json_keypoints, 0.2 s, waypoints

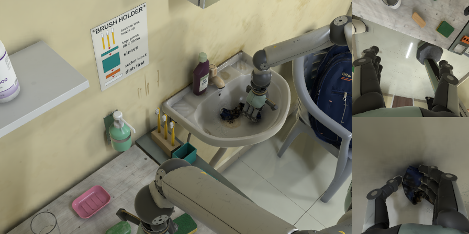R 525 -397 5, -2 -14 -99, 23 96 -14, 36, tips 0 -27 145, 23 26 146, 0 26 146, -23 25 147. L 460 446 338, 0 0 -100, 0 -100 0, 126, tips 0 76 145, 23 -74 147, 0 -74 147, -23 -74 147. Base. Camera 233 755 1259, 34 -57 -75, -85 -53 1
{"right": {"points": [528.1, -380.4, 123.5, 518.7, -423.5, 8.5, 531.5, -369.8, 0.8], "thumb": [0.0, -27.1, 144.7], "index": [23.0, 26.2, 146.1], "middle": [0.0, 26.3, 146.2], "ring": [-23.0, 25.4, 146.7]}, "left": {"points": [460.1, 446.6, 458.4, 459.8, 373.3, 338.5, 459.8, 519.4, 338.2], "thumb": [0.0, 75.7, 144.9], "index": [23.0, -74.1, 146.5], "middle": [0.0, -74.1, 146.5], "ring": [-23.0, -74.1, 146.5]}, "base": [0.0, 0.0, 0.000]}

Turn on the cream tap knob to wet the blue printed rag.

{"right": {"points": [527.4, -381.3, 125.3, 517.7, -425.7, 10.4, 531.2, -369.2, 2.4], "thumb": [0.0, -30.1, 145.5], "index": [23.0, 26.6, 146.1], "middle": [0.0, 26.5, 146.1], "ring": [-23.0, 25.8, 146.8]}, "left": {"points": [460.1, 446.3, 458.3, 459.9, 373.2, 338.4, 459.9, 519.3, 338.3]}, "base": [-0.1, 0.0, 0.000]}
